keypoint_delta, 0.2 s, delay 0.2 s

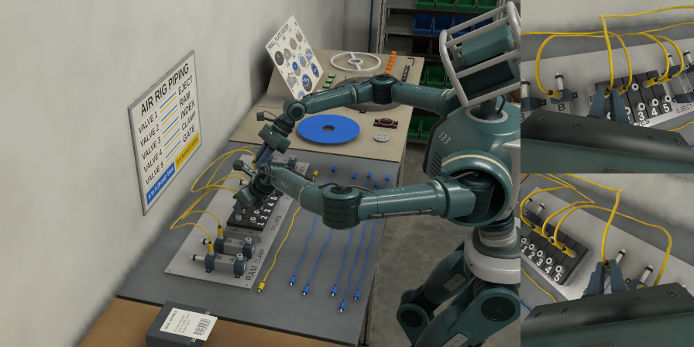R -33 1025 1746, -57 76 -30, -46 0 89, 12. L -84 1024 1504, -47 77 43, 67 0 74, 12. Base. Camera 1129, -1 52 85, 100 2 0

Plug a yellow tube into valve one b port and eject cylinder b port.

R501513500493499510504499489 L501511501492499491507499508 B500500500
